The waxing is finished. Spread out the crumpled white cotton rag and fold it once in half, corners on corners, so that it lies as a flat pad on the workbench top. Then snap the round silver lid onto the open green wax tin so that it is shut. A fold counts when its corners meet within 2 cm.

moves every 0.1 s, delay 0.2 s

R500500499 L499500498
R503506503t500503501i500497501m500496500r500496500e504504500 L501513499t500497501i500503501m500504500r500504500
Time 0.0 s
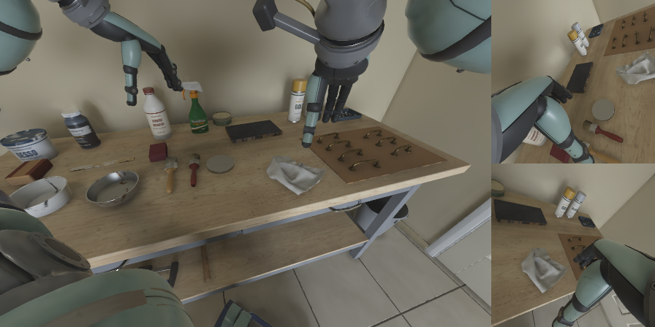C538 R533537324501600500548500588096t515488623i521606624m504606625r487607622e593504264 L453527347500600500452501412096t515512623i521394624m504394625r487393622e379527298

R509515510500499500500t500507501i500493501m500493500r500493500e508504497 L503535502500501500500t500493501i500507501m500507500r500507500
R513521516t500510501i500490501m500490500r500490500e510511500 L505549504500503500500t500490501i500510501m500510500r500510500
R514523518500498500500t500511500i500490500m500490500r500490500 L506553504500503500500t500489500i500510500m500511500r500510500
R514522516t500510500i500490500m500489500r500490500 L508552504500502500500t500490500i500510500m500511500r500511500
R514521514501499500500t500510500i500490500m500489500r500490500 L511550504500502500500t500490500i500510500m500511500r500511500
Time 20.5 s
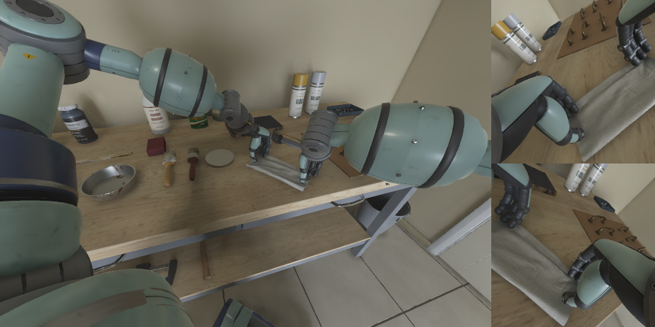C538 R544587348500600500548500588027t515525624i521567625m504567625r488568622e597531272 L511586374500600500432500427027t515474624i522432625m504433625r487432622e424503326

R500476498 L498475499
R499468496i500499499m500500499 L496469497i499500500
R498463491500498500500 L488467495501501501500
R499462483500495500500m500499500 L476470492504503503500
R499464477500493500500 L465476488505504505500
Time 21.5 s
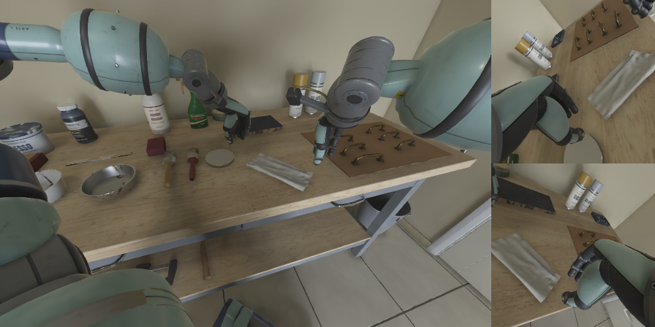C538 R544559334500600500536500593028t515525624i521568625m504568625r488568622e603517263 L490564367492599510426501432027t515474624i521432625m504432625r487432622e403502312

hold
L500500500
hold
hold
hold
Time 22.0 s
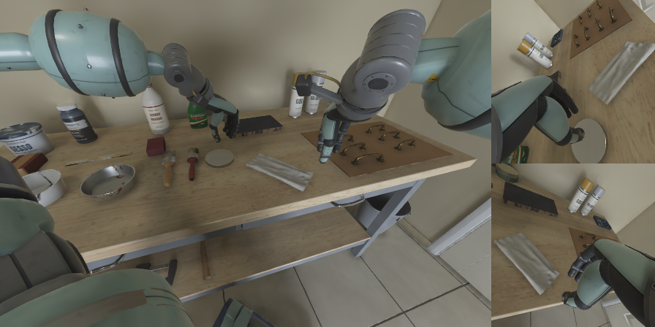C538 R544556330500600500532500595028t515525624i521568625m504568625r488568622e605514260 L484563365489599513424500434027t515474624i521432625m504432625r487432622e395506308

L498499499
hold
hold
hold
hold
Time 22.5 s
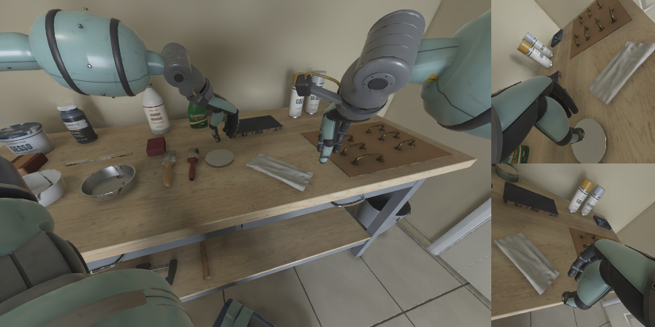C538 R544556330500600500532500595028t515525624i521568625m504568625r488568622e605514260 L484563366489599513425500434027t515474624i521432625m504432625r487432622e395506308

Lt500507501i501490500m500496500r500499500
Lt498527501i501470498m500479500r500488501
Lt498545494i500453490m500460495r500471499
Lt500547486i500451482m500448485r500454491
Lt499535483m500464486r500452482
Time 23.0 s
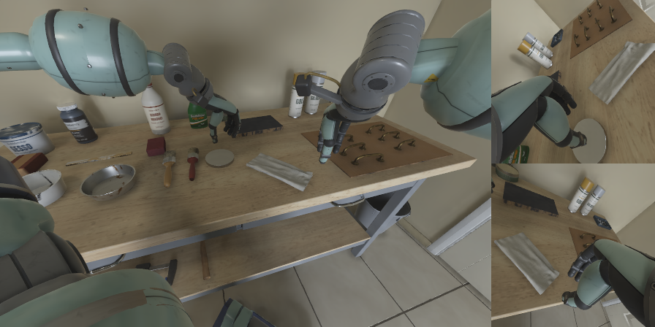C538 R544556330500600500532500595028t515525624i521568625m504568625r488568622e605514260 L484563366489599513425500434061t514491626i522412625m504418626r487424622e395506308

Lt501519486i500485490r500467484
Lm500491494
Lt501503496
hold
L498498499
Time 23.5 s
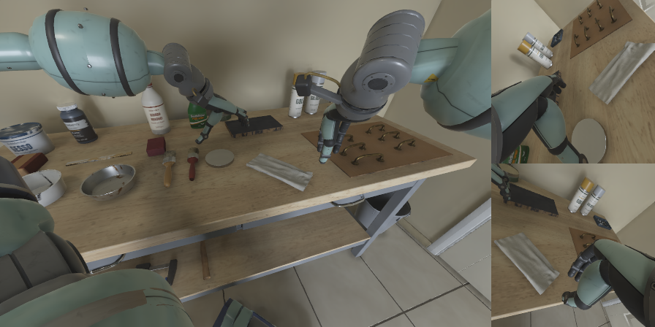C538 R544556330500600500532500595028t515525624i521568625m504568625r488568622e605514260 L484563366489599513425500434096t515535607i521371607m504372610r487370605e395506308

L496497500501499500500
L493497502502499500500
L489496504502499500500
L486495506502498500500
L483494507503498501500e501498500
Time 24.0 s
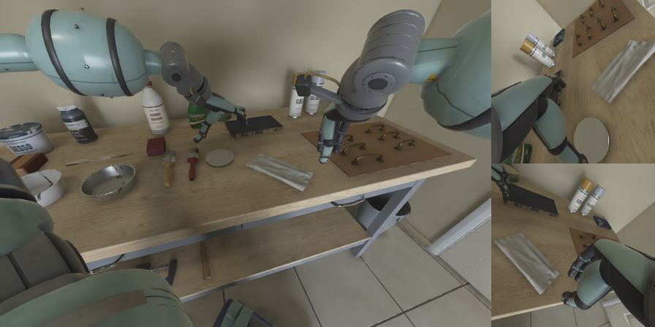C538 R544556330500600500532500595028t515525624i521568625m504568625r488568622e605514260 L482562367488598514425501434096t515536606i521370607m504370608r487369605e394507307

L481493507504498501500e500496498
L479492508504497501500e499497497
L476492509504496501500e498499497
L474492509504497501500e496501496
L472492510505497501500e496501496
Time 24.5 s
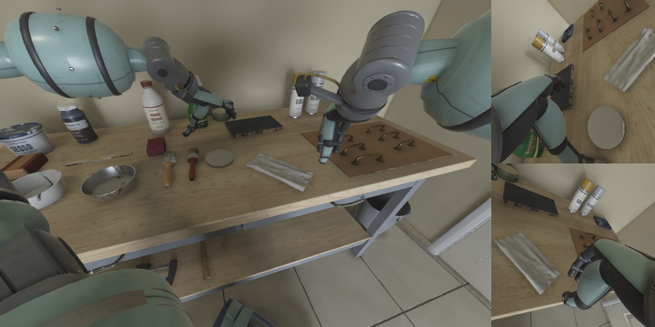C538 R544556330500600500532500595028t515525624i521568625m504568625r488568622e605514260 L473559372487597520428504431096t515536606i521370607m504370608r487369605e389510304

L471493509505496501500e496501495
L470494508504496501500e496502495
L470495507504497501500e496505496
L470496507504497501500e496503495
L472498506504497502500e497499495
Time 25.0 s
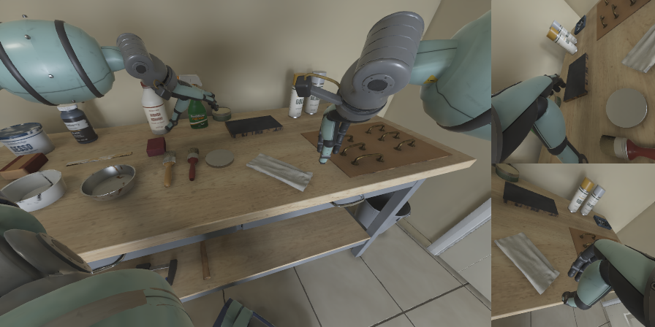C538 R544556330500600500532500595028t515525624i521568625m504568625r488568622e605514260 L459556378484595526432509427096t515536606i521370607m504370608r487369605e382517298

L474499506504498502500e498501497
L477501506504499502500e498508501
L480503505503500501500e499515505
R499499499 L484504505503501502500e500523510
L488505505503501502500e502530515
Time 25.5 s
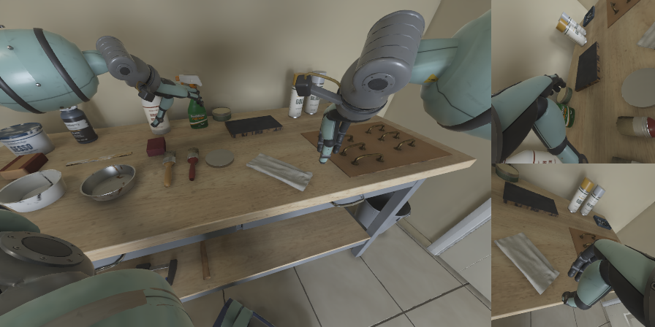C538 R544556330500600500532500595028t515525624i521568625m504568625r488568622e605514260 L447556383481593532434513426096t515536606i521370607m504370608r487369605e378523293

L492504505503501502500e504537520
L496504506503503502500e506540523
L501503507503504503500e509539525
L504502507503503503500e512536527
L506500507504503503500
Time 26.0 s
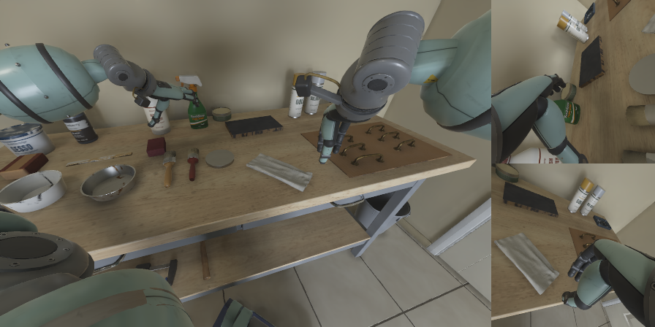C538 R544556330500600500532500595028t515525624i521568625m504568625r488568622e606514260 L443558388479590538431514429096t515536606i521370607m504370608r487369605e376530294

L507498507504504503500e515532526
Re500504502 L508498506504504504500e516528526
L509497506504504504500e517525526
Re501510503 L512494506504505504500e518520525
L511493505504504504500e518514524
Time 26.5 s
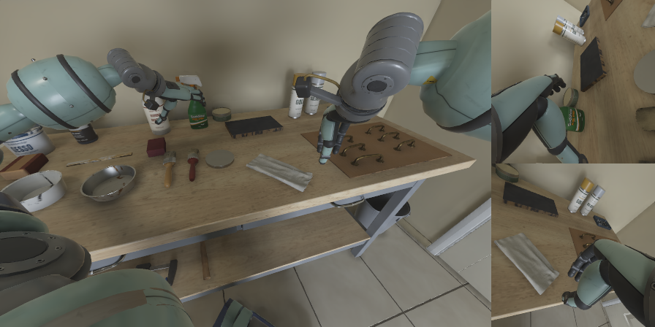C538 R544556330500600500532500595028t515525624i521568625m504568625r488568622e606514260 L448558393476586544425513435096t515536606i521370607m504370608r487369605e379540301

L510492505504504504500e516510522
L510493504503503504500e516507521
L509493503503503504500e516506519
L508493503503503504500e515506518
L507493502503502503500e514504516
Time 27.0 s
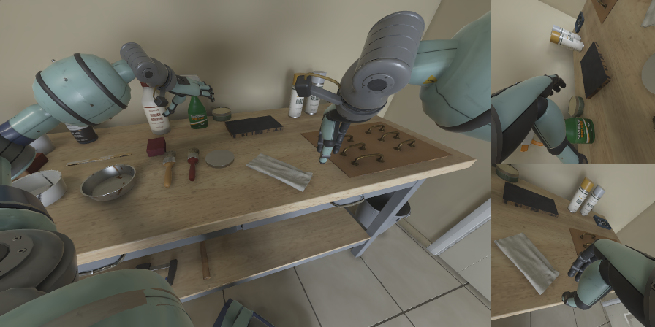C538 R544556330500600500532500595028t515525624i521568625m504568625r488568622e606515260 L454554396473582551420511441096t515536606i521370607m504370608r487369605e385544308

L506494502503502502500e513503514
L504495501502502502500e512503513
L503496500e510502512
L502497499501500501500
hold
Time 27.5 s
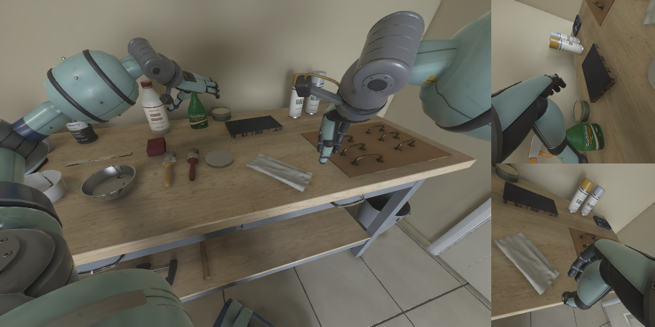C538 R544556330500600500532500595028t515525624i521568625m504568625r488568622e606515260 L458550398471577557417509445096t515536606i521370607m504370608r487369605e388544312

L500499499
hold
hold
hold
hold
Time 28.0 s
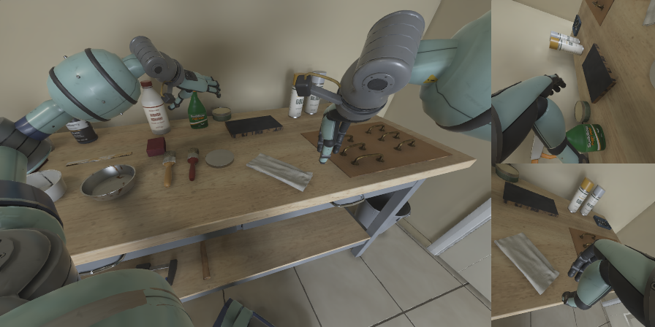C538 R544556330500600500532500595028t515525624i521568625m504568625r488568622e606515260 L459549398470576557417508445096t515536606i521370607m504370608r487369605e389543313

hold
L500500499
hold
hold
hold
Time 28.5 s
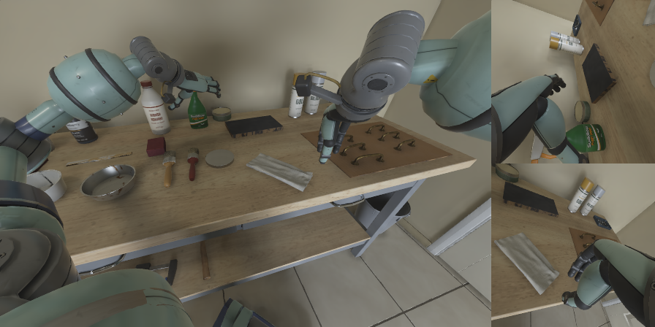C538 R544556330500600500532500595028t515525624i521568625m504568625r488568622e606515260 L459549399470576557417509445096t515536606i521370607m504370608r487369605e389543313

L510508515504501503500t500497503i500503503m500504503r501503503
L520518531508501506500t500493507i500507506m500507506r501507506
L526523537510501508500t500490508i500510508m500510508r500510508
L525522537510501508500t500490508i500511509m500511509r500511508
L523521537510501508500t500492506i500511508m500511508r500511508
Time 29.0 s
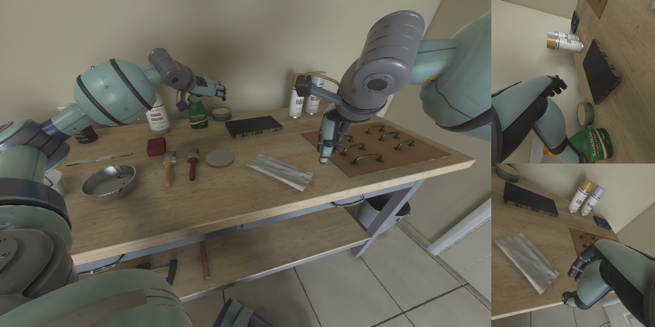C538 R544556330500600500532500595028t515525624i521568625m504568625r488568622e606515261 L464553406467572561416508446096t515533609i521373610m504373611r488372608e393546318

L521520538511501507500t500494503i500504503m500505503r500505503
L520520540509501505500t501496502i500504502m500504502r500504503
L518519542506501503500
L515516541504500502500t500499500i500508504m500505502r500501501e544508519
L512514537504500502500t500506497i500501500m500501500
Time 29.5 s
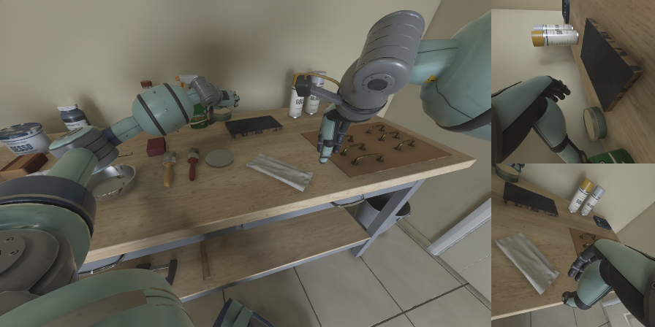C538 R544556330500600500532500595028t515525624i521568625m504568625r488568622e606515260 L477565430459554573414505449096t515520618i521386619m504386621r488386617e410554329

L510511532504500502500t500499501i500499500m500499500
L508510525503500501500t500492503i500502501m500501500
L505505514t500479506i500510503m500505501
Lt500501499i500499499m500499499
Lt500506498m500497499
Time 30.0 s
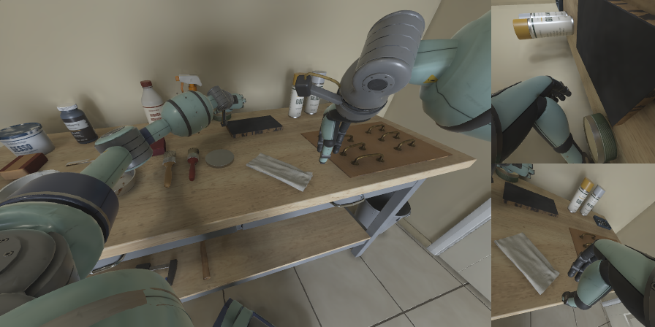C538 R544556330500600500532500595028t515525624i521568625m504568625r488568622e605515260 L483572448457549576414505448096t515516620i521390622m504389622r488386618e427557335

Li500493498
Lm500499500
hold
L496502502
L491506508
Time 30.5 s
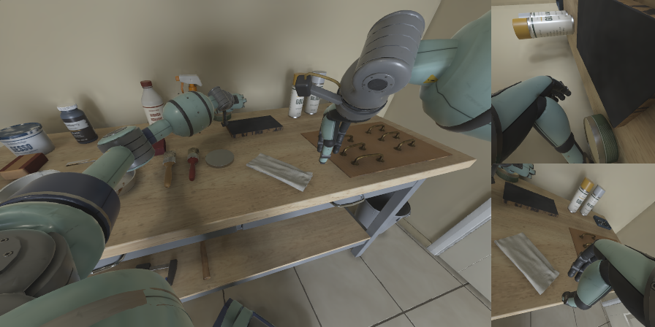C538 R544556330500600500532500595028t515525624i521568625m504568625r488568622e605515260 L483572449457549576414505449096t515518619i521388621m504387621r488386618e428557336

L488510513
L488511514
L488511513
L488511512
L488511511
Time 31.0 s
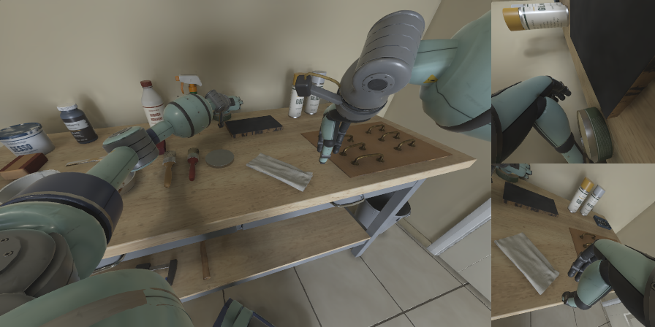C538 R544556330500600500532500595028t515525624i521568625m504568625r488568622e605515260 L478576455457549576414505449096t515518619i521388621m504387621r488386618e430558336

L489511510
L491510508
L493508506
L494505502
hold
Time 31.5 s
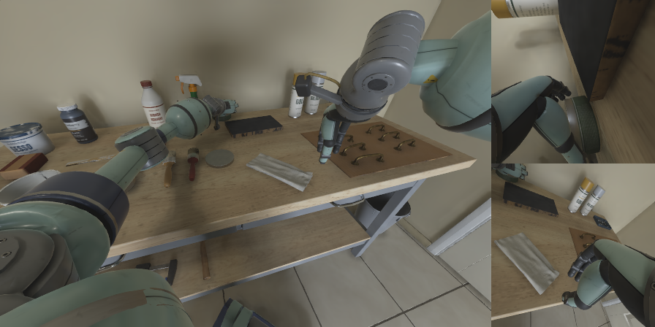C538 R544556330500600500532500595028t515525624i521568625m504568625r488568622e605515260 L473582463457549576414505449096t515518619i521388621m504387621r488386618e436558338

hold
L500499494
Lt500497502i500505503m500503502r500504502
Lt500496503i500506504m500504503r500505503
Lt500495503i500507504m500504503r500505503
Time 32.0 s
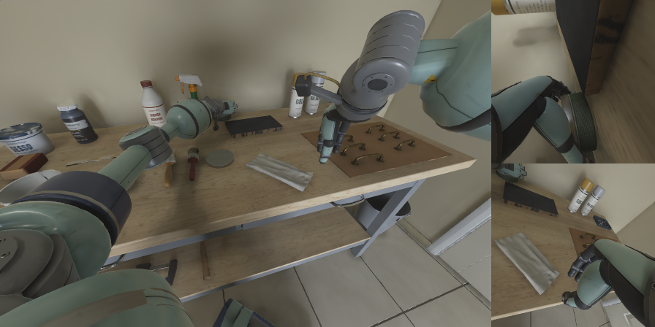C538 R544556330500600500532500595028t515525624i521568625m504568625r488568622e605515260 L472583464458549576414505449096t515518619i521388621m504387622r488386618e438558338

Lt500495502i500506502m500505502r500505502
Lt500493502m500506501r500506501
Li500499500m500506501r500505500
Lt500501500m500505500r500505500
Lm500505500r500505500
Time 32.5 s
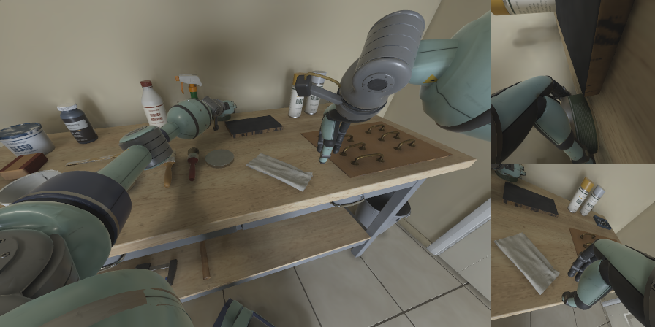C538 R544556330500600500532500595028t515525624i521568625m504568625r488568622e605515260 L472583464458549576414505449096t515512623i521398625m504394625r488394622e438558338

Lm500505500r500505500
Lm500505500r500505500
Lt500498501i500501500m500501500r500502500
Lt500488503i500506502m500502500
Lt500477505i500511503m500505500
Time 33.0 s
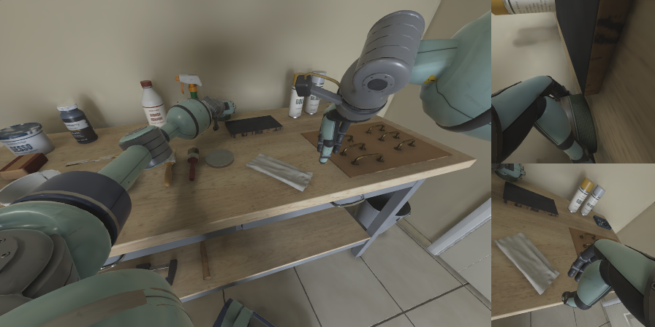C538 R544556330500600500532500595028t515525624i521568625m504568625r488568622e605515260 L472583464458549576414505449096t515514622i521395625m504401625r488403621e438558338

Lt501469505i499513503m500508500
Lt501471505m500510500
Lt501475504i499515503m500512500
Li499516503m500513500
Lt501480503
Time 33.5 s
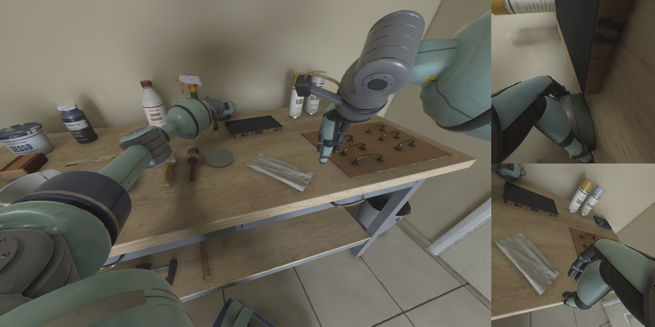C538 R544556330500600500532500595028t515525624i521568625m504568625r488568622e605515260 L472583464457549576414505449092t515506625i521398625m504400625r488403621e438558338

Li500513503
hold
hold
L500498494
Lt500477503m501510500
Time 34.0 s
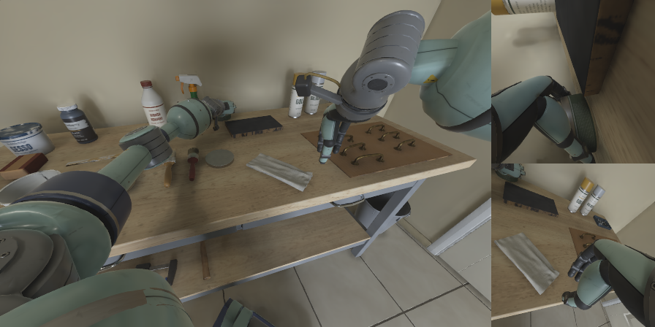C538 R544556330500600500532500595028t515525624i521568625m504568625r488568622e605515260 L472583464457549576414505449093t515508624i521399626m504401625r488403621e438558338

hold
hold
L502489493t499480503i499512502m500509500
L506480490t499481503i499511502
L512476482500498500500t499482503i499510502m500508500
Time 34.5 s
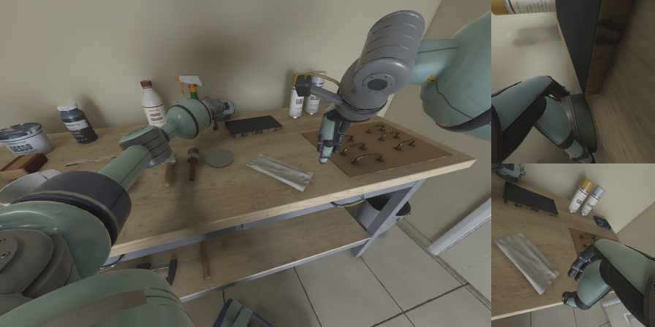C538 R544556330500600500532500595028t515525624i521568625m504568625r488568622e605515260 L472583464458549576414505449093t516508624i522399626m504402625r488403621e438558338

L517479473500495500500i499509502m500506500
L519486466500493500500t499481504i499508502e500502500
L516492463500491500500t499482504m500505500
L511495462500488501500
L504497463500486500500
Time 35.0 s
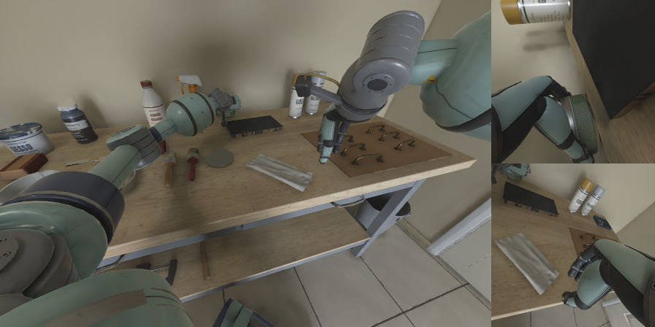C538 R544556330500600500532500595028t515525624i521568625m504568625r488568622e605515260 L479574454453549573418505443094t515510624i521400626m504403626r488403621e432557337

L498497465500484500500t499483503m500508500
L494498467500482500500
L492499468500481501500
L489500468499481501500
L486500469499482500500e511503502
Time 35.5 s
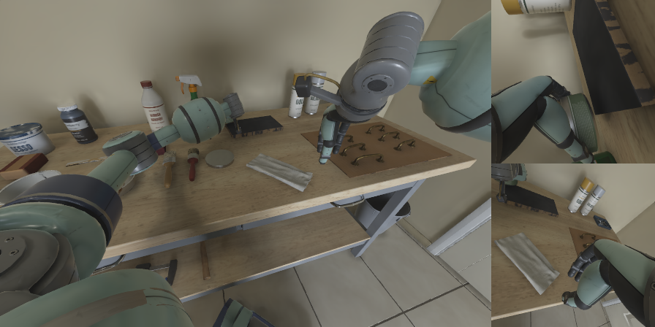C538 R544556330500600500532500595028t515525624i521568625m504568625r488568622e606515260 L479573433433548556439506421093t516508624i521399626m504401626r488403621e429560336

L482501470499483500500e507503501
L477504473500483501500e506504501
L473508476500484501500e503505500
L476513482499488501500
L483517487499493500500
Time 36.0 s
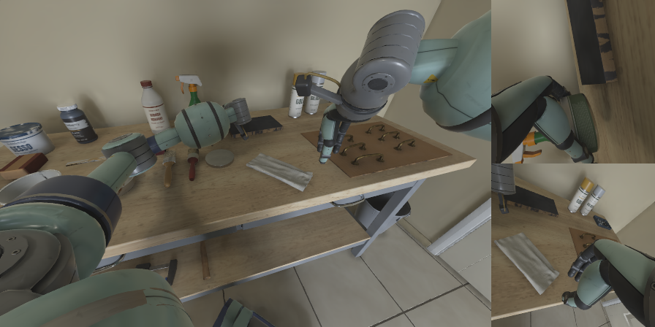C538 R544556330500600500532500595028t515525624i521568625m504568625r488568622e605515260 L471574418420549534464506407093t516509624i521399626m504402626r488403621e428561335

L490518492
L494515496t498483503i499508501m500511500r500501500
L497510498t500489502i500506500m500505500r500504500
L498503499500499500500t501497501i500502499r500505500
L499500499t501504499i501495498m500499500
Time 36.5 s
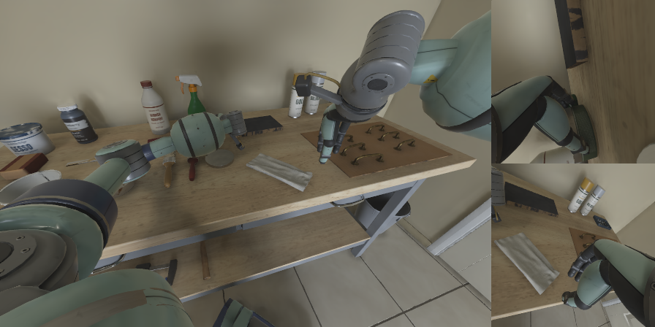C538 R544556330500600500532500595028t515525624i521568625m504568625r488568622e605515260 L463583412416548524475505403069t514494627i520410628m504409626r488404621e424565333

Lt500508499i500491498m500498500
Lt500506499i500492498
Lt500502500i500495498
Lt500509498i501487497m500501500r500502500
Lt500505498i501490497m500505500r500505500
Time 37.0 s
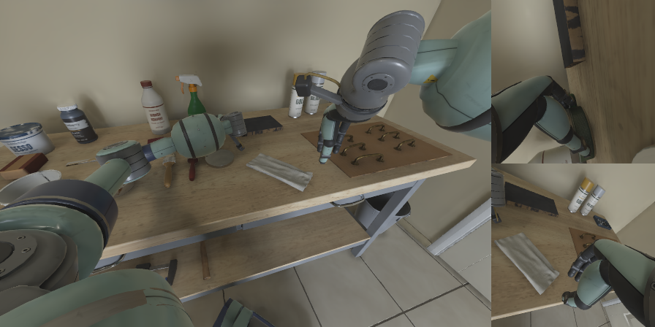C538 R544556330500600500532500595028t515525624i521568625m504568625r488568622e606515260 L463584412416548524476506403074t515499626i520411628m504409625r488408621e424565333

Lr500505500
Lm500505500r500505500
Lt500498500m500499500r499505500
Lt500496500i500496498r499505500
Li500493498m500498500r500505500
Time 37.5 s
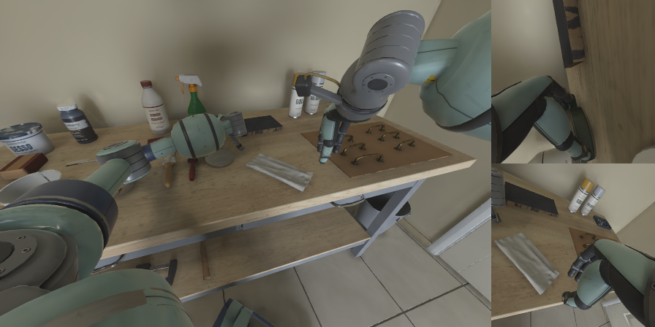C538 R544556330500600500532500595028t515525624i521568625m504568625r488568622e605515260 L463584412416548524476505403080t515503625i521405627m504413626r488414621e424565333

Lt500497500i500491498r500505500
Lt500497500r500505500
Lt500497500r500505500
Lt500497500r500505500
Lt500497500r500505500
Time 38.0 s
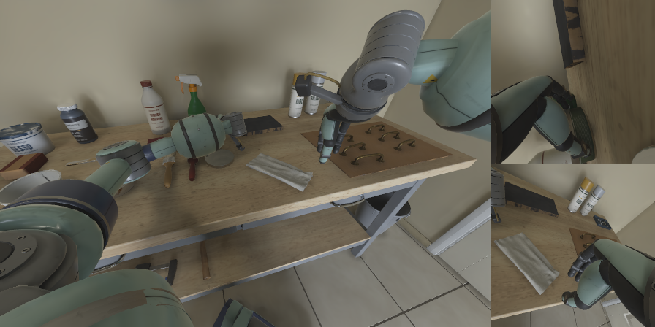C538 R544556330500600500532500595028t515525624i521568625m504568625r488568622e605515260 L463584412416548524476505403079t515498625i521397625m504411625r487422621e424565333

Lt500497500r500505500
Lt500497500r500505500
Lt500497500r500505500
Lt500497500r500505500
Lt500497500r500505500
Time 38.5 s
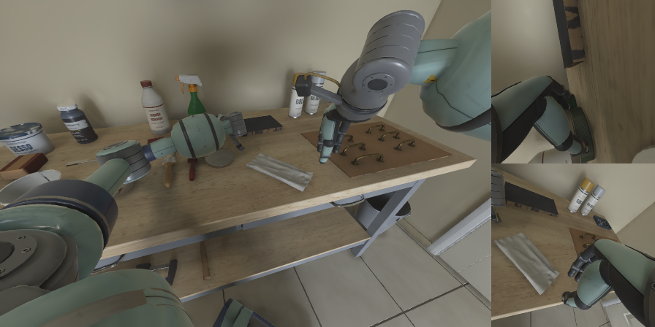C538 R544556330500600500532500595028t515525624i521568625m504568625r488568622e605515260 L463584412416548524476505403075t515494625i521396625m504411625r487430621e424565333

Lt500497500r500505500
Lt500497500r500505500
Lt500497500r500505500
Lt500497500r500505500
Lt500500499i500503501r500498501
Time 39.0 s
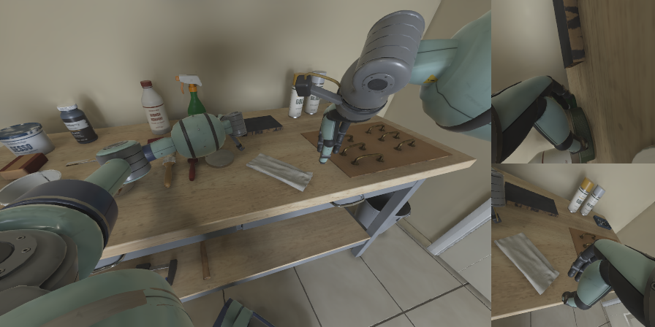C538 R544556330500600500532500595028t515525624i521568625m504568625r488568622e605515260 L463584412416548524476505403071t515490625i521396625m504411625r487437622e424565333

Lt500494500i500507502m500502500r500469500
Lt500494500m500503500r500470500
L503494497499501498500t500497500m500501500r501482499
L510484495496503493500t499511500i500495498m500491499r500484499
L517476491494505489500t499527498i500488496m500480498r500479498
